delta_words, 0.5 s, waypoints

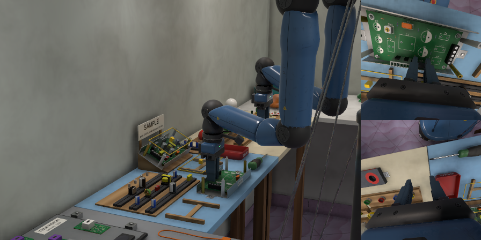R 323 531 2061, 0 100 0, -42 0 -91, 45. L 104 620 1699, 0 100 0, -42 0 -91, 19. Base. Camera 650, 0 24 97, 100 1 0

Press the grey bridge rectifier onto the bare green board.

R right 0 L down 10 near 1 close 19 B500500500
